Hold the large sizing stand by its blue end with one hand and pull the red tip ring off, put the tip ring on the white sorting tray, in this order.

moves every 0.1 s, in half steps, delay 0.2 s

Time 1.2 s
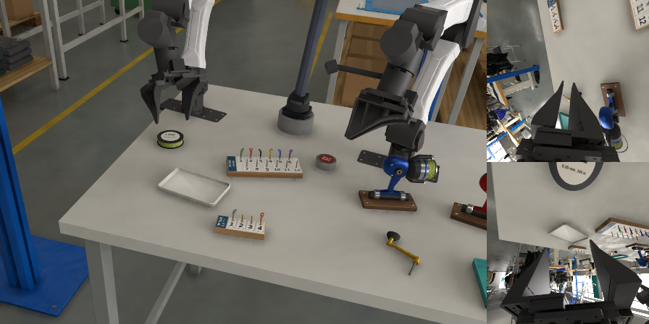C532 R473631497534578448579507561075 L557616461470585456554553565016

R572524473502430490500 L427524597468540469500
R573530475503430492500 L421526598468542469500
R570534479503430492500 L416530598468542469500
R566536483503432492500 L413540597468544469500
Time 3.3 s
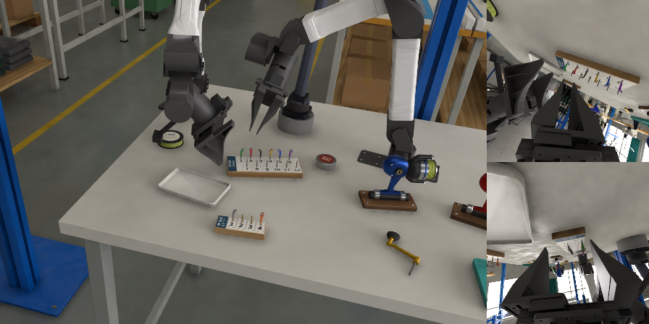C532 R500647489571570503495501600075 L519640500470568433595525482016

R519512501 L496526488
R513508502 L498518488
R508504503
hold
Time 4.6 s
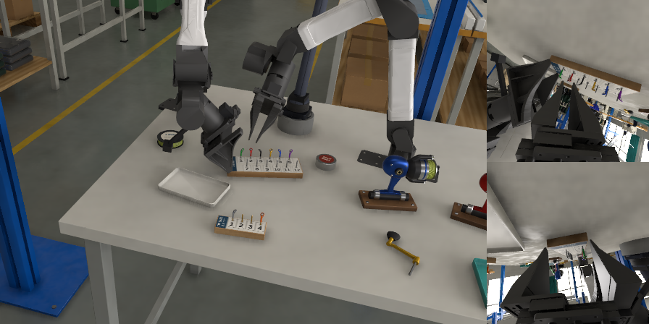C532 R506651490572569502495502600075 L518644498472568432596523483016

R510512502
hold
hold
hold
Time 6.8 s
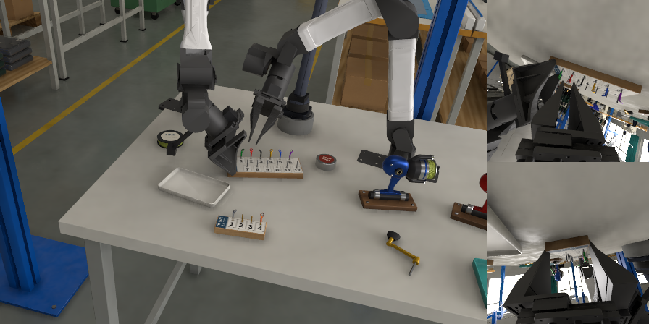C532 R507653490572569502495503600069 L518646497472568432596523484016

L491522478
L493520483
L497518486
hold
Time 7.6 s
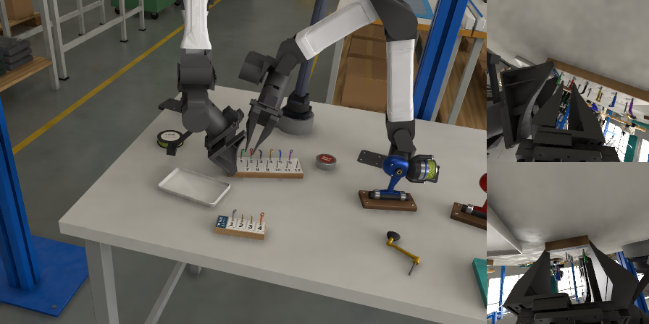C532 R507653490572569502495503600069 L516649492473568432596523485016

L497504499501500502496
L495502498501500502500
L495502498501500502497
hold
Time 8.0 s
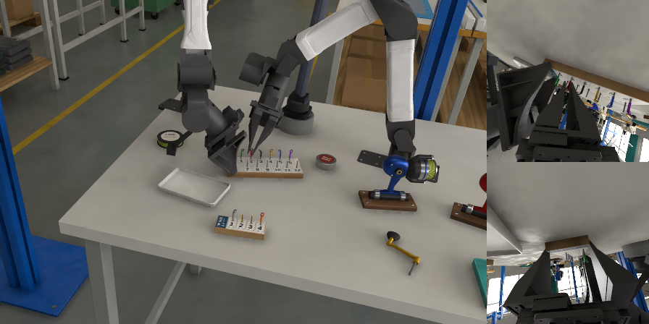C532 R507653490572569502495503600069 L517650492473568432596522484009

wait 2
L497496499501498502500
L498488501500500500500
L500482500
L499474498
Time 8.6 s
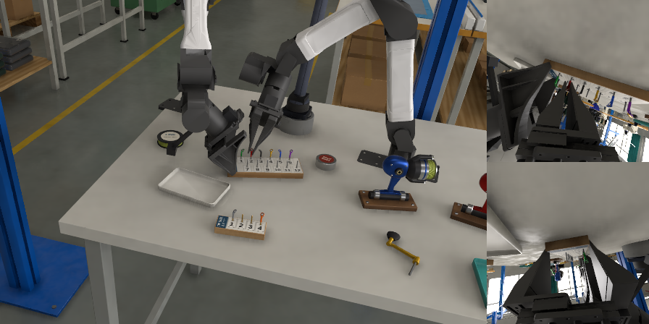C532 R507653490572569502495503600069 L517650493473569432596521483007

L495466496
L495460494
L492456493
L490452489
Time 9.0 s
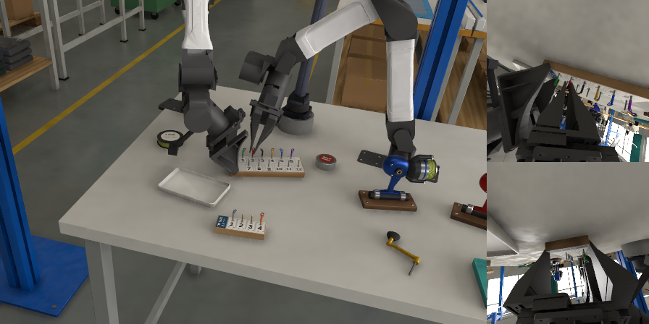C532 R508653491573569503495501600069 L518649493475571434597518483007

L487452489
L489452488
hold
hold
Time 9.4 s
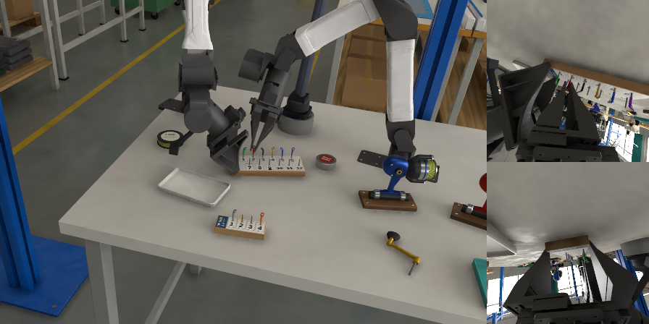C532 R508653491573568503495501600069 L519647494476572435597517483007

hold
hold
L492476493
L493468495
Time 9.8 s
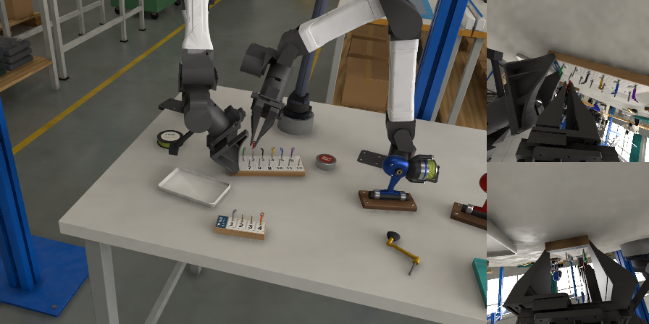C532 R508653491573569503495501600069 L518645493474570433597519483007

L495468496
L501474493
L502480495
L499482498
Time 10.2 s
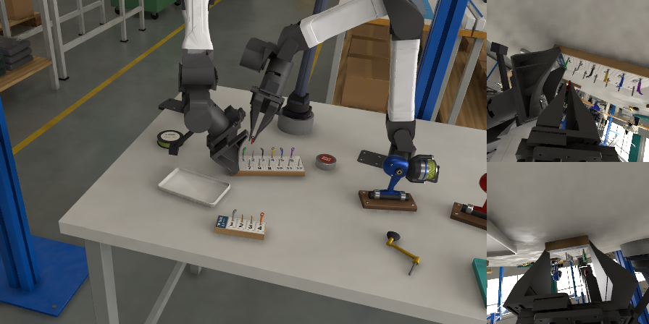C532 R508653491573569503495501600069 L517641493473569433596520483007

hold
hold
hold
R487518505502502508500
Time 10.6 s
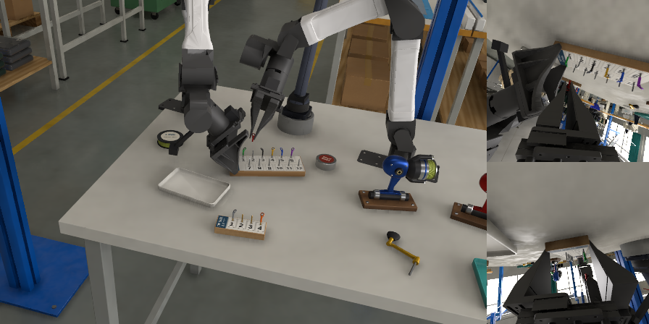C532 R508653491573569503495501600069 L517639493474569433596520483007

R497502499501500502510
R497500499500500500500
R495500498
R492496497
R483488498
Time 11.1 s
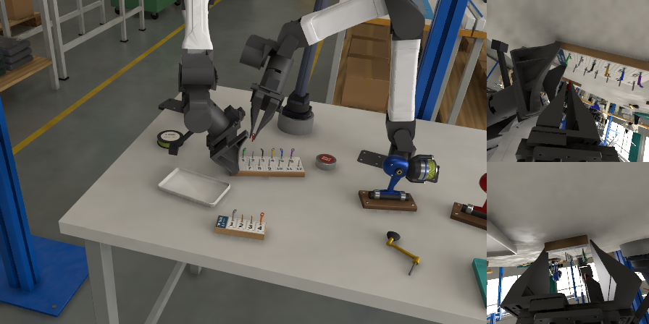C532 R508653491573568503495501600075 L517639493474569433596520483007

R476478497
R469470496498502501500 L497490495
R456464498498510501500 L486486487
R443460503498520501500 L471484475
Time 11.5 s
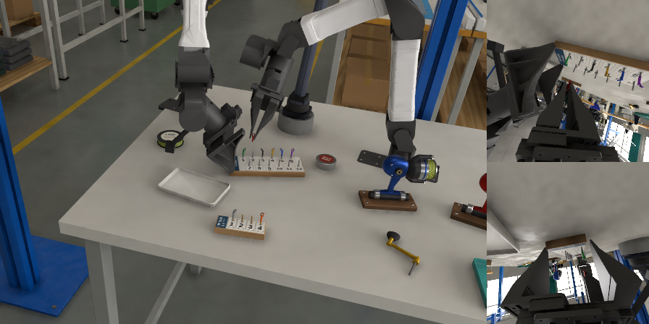C532 R505650491573568503495501600075 L517639493474569433597520483007

R422456514498530501500 L451482454
R403454526498538501500 L435486437
R393460541500544500500 L420494425
R394464547500544500500 L411502420
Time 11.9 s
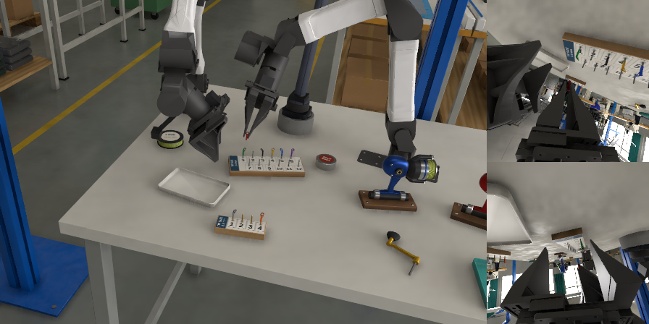C532 R492643493572569491511502599075 L511637487473569432596521483007

R404472546502542499500 L405520419
R418476541502536499500 L408536420502502499500
R437482531500528500500 L422552428
R458484522499520498500 L438558438
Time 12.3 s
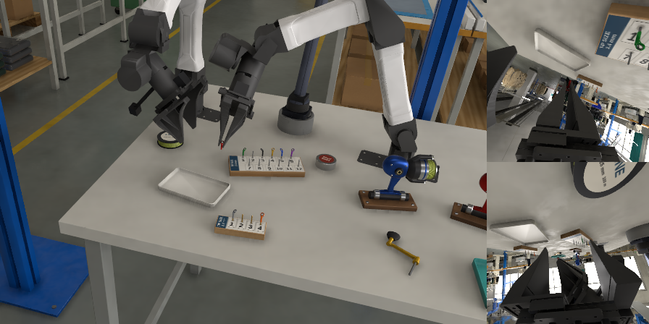C532 R475638500568569474535501594075 L495639474473569432596521483007

R475490513 L458558454499500498500
L470554468
L481546481
L487536489
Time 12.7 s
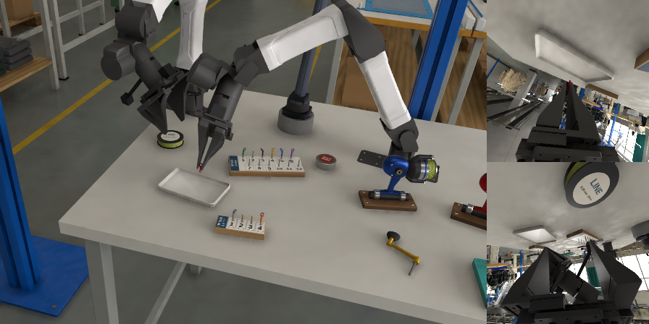C532 R469636503565569468543501590075 L487648465474569432597520483007

R500496500 L492526493
L495522496
hold
hold
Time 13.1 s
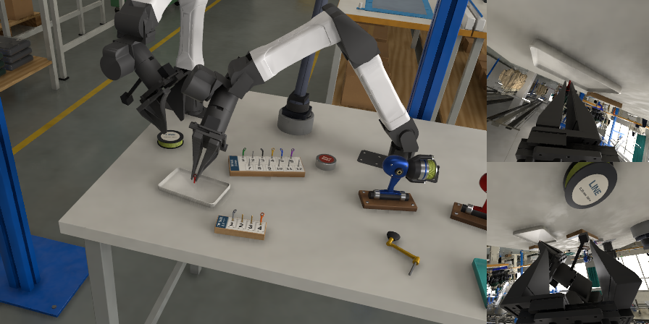C532 R469636503565569469543501590075 L485652464474569432596520483007

hold
L504518498
L504524498
L504524498
L504520498
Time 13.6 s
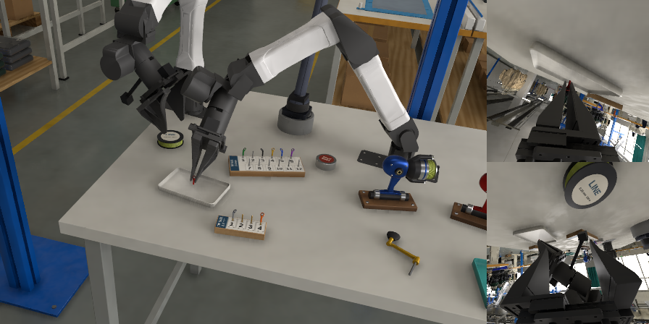C532 R469636503565569468543501590075 L485654464473569432596521483007

L503514496
L504516498
hold
hold
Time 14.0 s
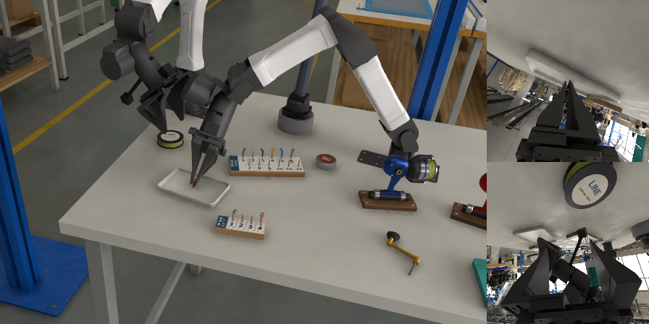C532 R469636503565569468543501590075 L485655463473568432596521483007

L508516498503502496513
hold
hold
hold
L513512502
